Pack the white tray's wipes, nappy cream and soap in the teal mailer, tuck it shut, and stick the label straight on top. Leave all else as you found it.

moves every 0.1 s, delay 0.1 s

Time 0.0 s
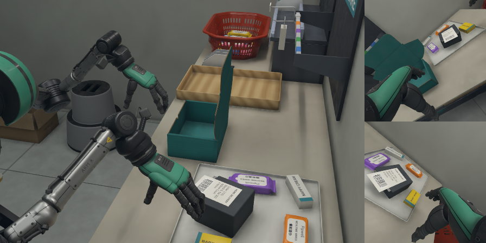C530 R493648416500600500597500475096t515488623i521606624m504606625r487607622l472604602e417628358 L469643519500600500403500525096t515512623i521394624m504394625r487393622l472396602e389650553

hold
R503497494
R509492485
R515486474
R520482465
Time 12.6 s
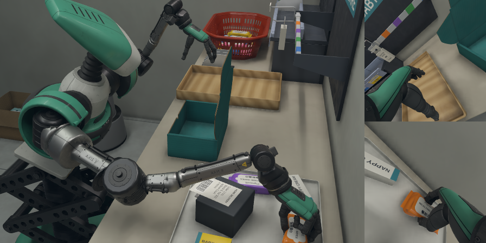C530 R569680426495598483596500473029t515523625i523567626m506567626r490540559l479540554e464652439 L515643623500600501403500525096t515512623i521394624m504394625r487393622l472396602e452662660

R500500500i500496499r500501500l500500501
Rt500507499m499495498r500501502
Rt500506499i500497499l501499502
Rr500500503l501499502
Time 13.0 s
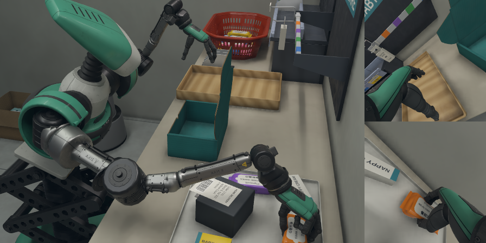C530 R569680426495598483596500473031t515520625i524567626m506567626r490541560l478540554e464652439 L515643623500600501403500525096t515512623i521394624m504394625r487393622l472396602e452662660

Rt500506499m500497499l501499502
Ri500498500r500499502l500500502
Rr500499502
Rl500500501
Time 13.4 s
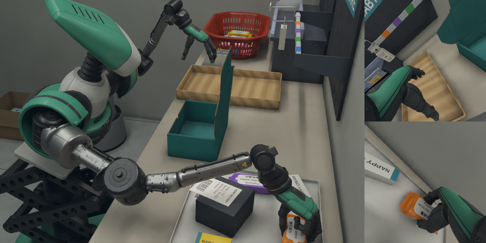C530 R569680426495598483596500473033t515519625i524567626m506567626r490541562l479540557e464652439 L515643623500600501403500525096t515512623i521394624m504394625r487393622l472396602e452662660

Rl500500501
Rt500506499r500500501
hold
hold
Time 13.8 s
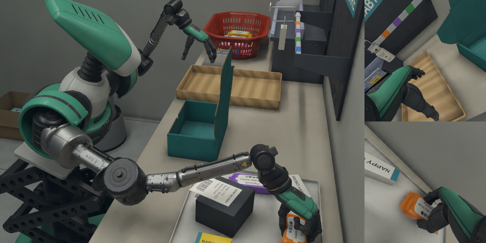C530 R569680426495598483596500473033t515519625i524567626m506567626r490540564l479540558e464652439 L515643623500600501403500525096t515512623i521394624m504394625r487393622l472396602e452662660

hold
Rl500500501
hold
hold
hold
Rr500500501
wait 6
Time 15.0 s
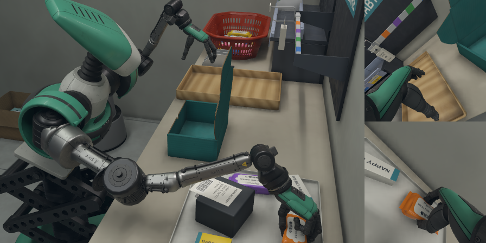C530 R569680426495598483596500473034t515518625i524567626m506567626r490540565l478540559e464652439 L515643623500600501403500525096t515512623i521394624m504394625r487393622l472396602e452662660

hold
hold
hold
hold
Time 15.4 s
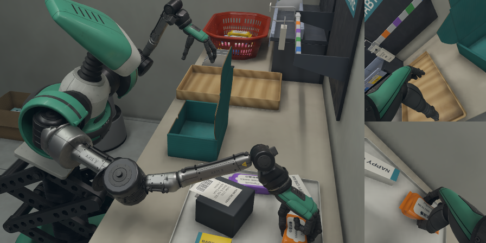C530 R569680426495598483596500473034t515518625i524567626m506567626r490540565l478540559e464652439 L515643623500600501403500525096t515512623i521394624m504394625r487393622l472396602e452662660

hold
hold
hold
hold
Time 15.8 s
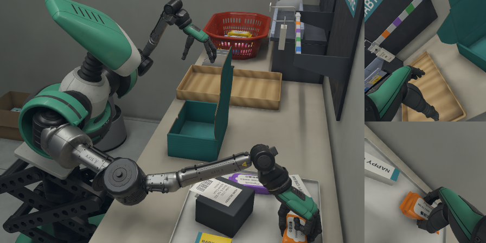C530 R569680426495598483596500473034t515518625i524567626m506567626r490540565l478540559e464652439 L515643623500600501403500525096t515512623i521394624m504394625r487393622l472396602e452662660

hold
hold
hold
hold
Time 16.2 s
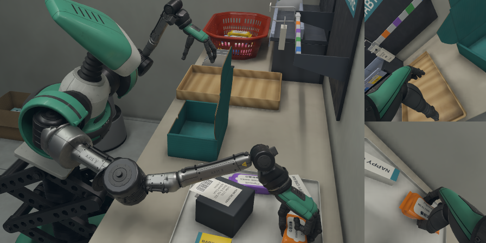C530 R569680426495598483596500473034t515519625i524567626m506567626r490540565l478540559e464652439 L515643623500600501403500525096t515512623i521394624m504394625r487393622l472396602e452662660

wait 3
R500488501
R499475501
R494460504
R486454509
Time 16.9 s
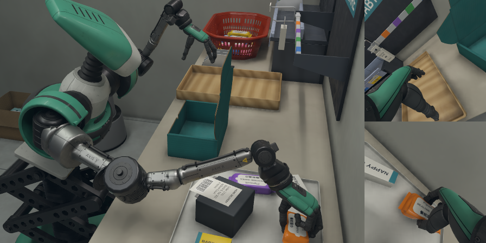C530 R568674426495598483596500473034t515519625i524567626m506567626r490540565l478540559e465649439 L515643623500600501403500525096t515512623i521394624m504394625r487393622l472396602e452662660

R477454514
R469458519
R463463522
R460468524e484495483
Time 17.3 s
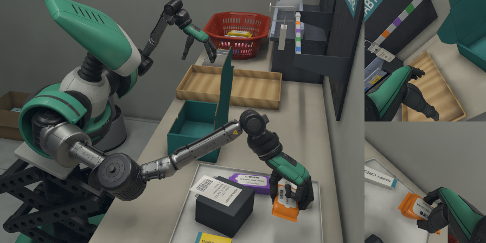C530 R558655433496598483596499473034t515519625i524567626m506567626r490540565l478540559e460646434 L515643623500600501403500525096t515512623i521394624m504394625r487393622l472396602e452662660

R458472525501500501500
R456476527
R454480528501499501500
R453484529e486498489
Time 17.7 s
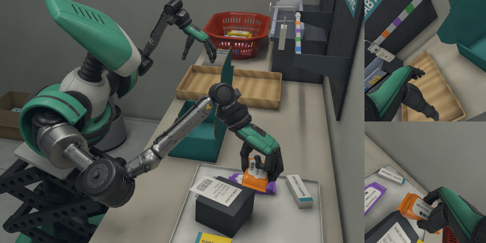C530 R542645442496598483596499473034t515519625i524567626m506567626r490540565l478540559e455645429 L515643623500600501403500525096t515512623i521394624m504394625r487393622l472396602e452662660

R453487530e483490487
R454490532e480482486
R455495535501500501500e481478488
R458497538e483475491
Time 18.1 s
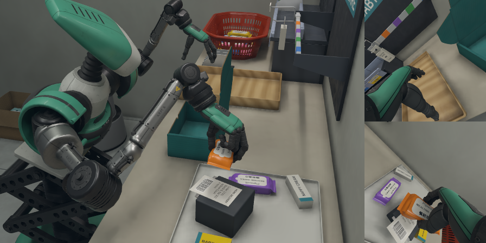C530 R523640454496598483596499473034t515519625i524567626m506567626r490540565l478540559e448642423 L515643623500600501403500525096t515512623i521394624m504394625r487393622l472396602e452662660

R462501543e490475496
R468503547501499501500e498472503
R475506551e507471510
R482506554e513468515
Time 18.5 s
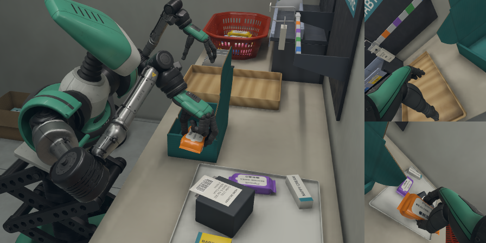C530 R506641474496598482597499474034t515519625i524567626m506567626r490540565l478540559e444628423 L515643623500600501403500525096t515512623i521394624m504394625r487393622l472396602e452662660

R489506557502500501500e517464522 Le500499500
R495508557e518462527
R500508556501499501500e519461535
R504509555e518463539
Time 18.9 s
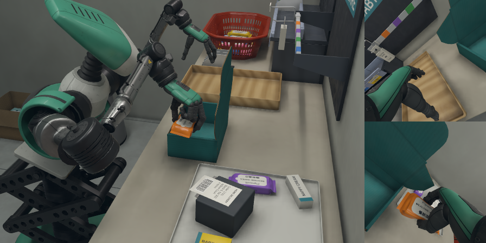C530 R502644497496598483596500474034t515519625i524567626m506567626r490540565l478540559e452613434 L515643623500600501403500525096t515512623i521394624m504394625r487393622l472396602e452662660

R508510555e522473543
R512512553e527487545
R515514551e528497544
R515514547e524501542
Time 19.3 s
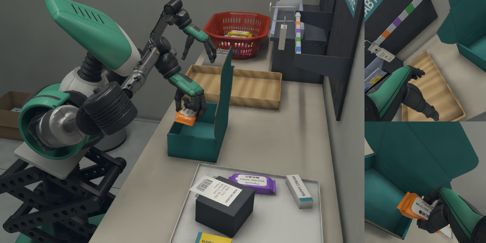C530 R506649519495598483597500474034t515519625i524567626m506567626r490540565l478540559e463605453 L515643623500600501403500525096t515512623i521394624m504394625r487393622l472396602e452662660

R512511536e517502533
R509508524e510502522
R505503511
hold
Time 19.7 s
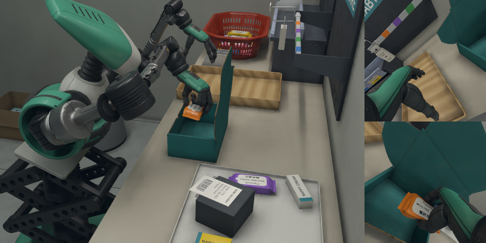C530 R511654533495598483597500474034t515519625i524567626m506567626r490540565l478540559e468606464 L515643623500600501403500525096t515512623i521394624m504394625r487393622l472396602e452662660

R500498500
hold
hold
hold
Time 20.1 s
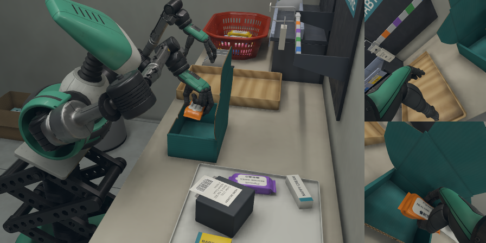C530 R511654533496598483597500474034t515519625i524567626m506567626r490540565l478540559e468606464 L515643623500600501403500525096t515512623i521394624m504394625r487393622l472396602e452662660

hold
hold
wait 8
R500513499
R501527499
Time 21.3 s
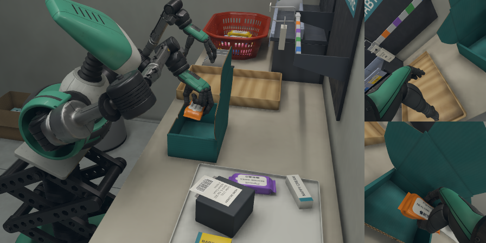C530 R511654533496599483597500474034t515519625i524567626m506567626r490540565l478540559e468606464 L515643623500600501403500525096t515512623i521394624m504394625r487393622l472396602e452662660

R501539499
R500543500e508515500
R499541500e507513502
R499533500
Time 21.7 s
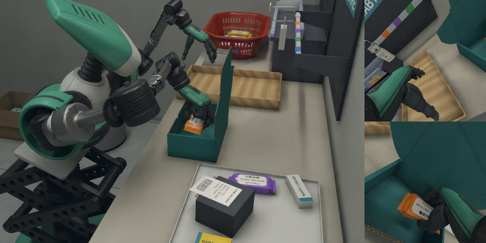C530 R511670533496598483597500474034t515519625i524567626m506567626r490540565l478540559e471612464 L515643623500600501403500525096t515512623i521394624m504394625r487393622l472396602e452662660

R499524500
R499515501m500497499
R499507500t500502500i500502500m500502500
R499502500t500495500i500511500m500512500
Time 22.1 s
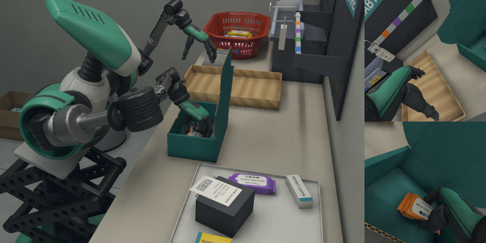C530 R511680533496598483597500474034t515518625i524568626m506567626r490540565l478540559e473616464 L515643623500600501403500525096t515512623i521394624m504394625r487393622l472396602e452662660

Rt500490500i500517499m500517499r500500501l501499501
Rt500491500i499515499m500515499
Rt500493499m500510499
Rt500497500i500503500m500503500
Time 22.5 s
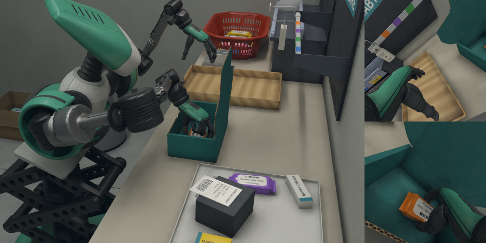C530 R511680533496599483597500474061t515509625i524585625m506585626r490540566l479539560e473616464 L515643623500600501403500525096t515512623i521394624m504394625r487393622l472396602e452662660

hold
Ri500499500m500499500
Rt500501500
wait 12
R500497500
R500487500
